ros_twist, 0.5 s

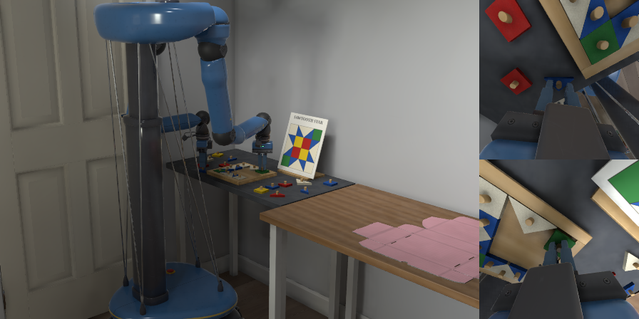R 456 -99 44, 0 0 -100, 71 -70 0, 11. L 288 141 39, 0 0 -100, -70 -71 0, 26. Base. Camera -1365 -2098 810, 62 74 -26, 77 -64 0

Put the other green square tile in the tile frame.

right_twist: {linear: {x: 0.007, y: -0.005, z: -0.012}, angular: {x: 0.00, y: 0.00, z: 0.00}}
right_gripper: {position: 0.000}
left_twist: {linear: {x: 0.001, y: 0.000, z: -0.025}, angular: {x: 0.00, y: 0.00, z: 0.00}}
left_gripper: {position: 0.026}
cmd_vel: {linear: {x: 0.000, y: 0.000}, angular: {z: 0.000}}
